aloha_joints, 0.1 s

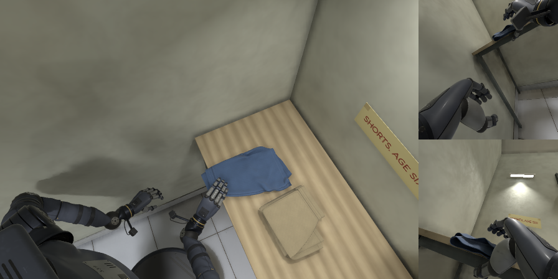R joints 23 2 -83 52 -91 -82 143, 526 32 807, 94 15 -30, 32 -19 93, 86, tips 15 -3 124, 21 97 125, 4 99 125, -12 99 122, -27 96 107. L joints -8 49 -61 91 -80 -40 140, 340 243 662, 40 -19 -89, -91 0 -41, 36, tips 15 -21 124, 21 -72 126, 4 -72 125, -13 -73 122, -28 -75 109. Torso joints 753. Base. Camera 287 -238 1916, 32 34 -89, 60 -79 -9
[-0.144, 0.852, -1.058, 1.585, -1.394, -0.701, 2.439, 0.37, 0.015, -0.021, 0.124, 0.021, -0.072, 0.126, 0.004, -0.072, 0.125, -0.013, -0.073, 0.122, -0.028, -0.075, 0.109, 0.401, 0.033, -1.453, 0.915, -1.585, -1.427, 2.500, 0.89, 0.015, -0.003, 0.124, 0.021, 0.097, 0.125, 0.004, 0.099, 0.125, -0.012, 0.099, 0.122, -0.027, 0.096, 0.107, 0.753, 0.000, 0.000, 0.000]

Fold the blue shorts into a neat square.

[-0.143, 0.852, -1.058, 1.585, -1.394, -0.701, 2.439, 0.37, 0.015, -0.021, 0.124, 0.021, -0.073, 0.125, 0.004, -0.073, 0.126, -0.013, -0.073, 0.122, -0.028, -0.075, 0.109, 0.401, 0.059, -1.446, 0.986, -1.579, -1.419, 2.455, 0.79, 0.015, 0.003, 0.124, 0.021, 0.092, 0.125, 0.004, 0.093, 0.125, -0.012, 0.094, 0.122, -0.027, 0.091, 0.109, 0.753, 0.000, 0.000, 0.000]
